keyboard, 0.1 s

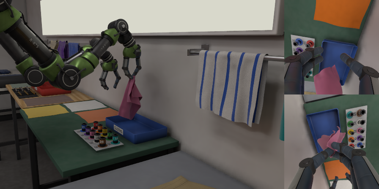R -47 182 1275, 0 100 0, -89 0 -46, 0, tips 0 -3 146, 12 8 147, -12 6 147. L -174 267 1445, 0 100 0, 80 0 61, 38, tips 0 28 145, 12 -27 146, -12 -27 147. Base. Camera 487, 0 21 98, 100 0 0

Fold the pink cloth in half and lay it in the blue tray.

R> a2 w10 q1 L> a3 f1 w7
